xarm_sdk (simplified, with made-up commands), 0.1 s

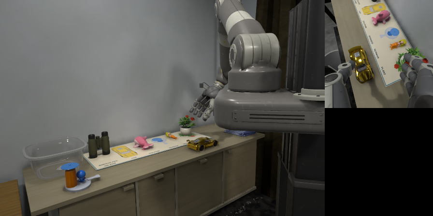R 287 -529 161, 50 26 -83, 46 -89 1, 130, tips 0 -78 176, 30 76 178, 0 76 178, -30 76 178. Base. Camera 118 734 421, 29 -94 -17, -96 -29 -4
arm.set_servo_cartesian([287.2, -529.3, 161.0, 179.6, -34.2, 27.8])
arm.set_gripper_position(726)
arm.move_thumb(0.0, -77.7, 176.1)
arm.move_index(30.3, 76.2, 178.4)
arm.move_middle(0.0, 75.7, 178.2)
arm.move_ring(-30.3, 76.1, 178.3)
base.move(0.0, 0.0, 0.0)

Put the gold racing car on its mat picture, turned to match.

arm.set_servo_cartesian([270.7, -506.9, 151.7, 180.2, -32.8, 37.0])
arm.set_gripper_position(728)
arm.move_thumb(0.0, -77.9, 176.0)
arm.move_index(30.3, 76.4, 178.4)
arm.move_middle(0.0, 75.8, 178.1)
arm.move_ring(-30.3, 75.4, 178.0)
